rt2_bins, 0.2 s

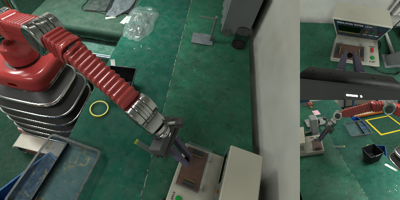R 896 -334 97, 61 -9 -79, -16 -99 -1, 22. Camera 839 -632 827, -15 57 -81, 97 24 0

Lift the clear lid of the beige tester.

0 129 128 130 127 126 128 220
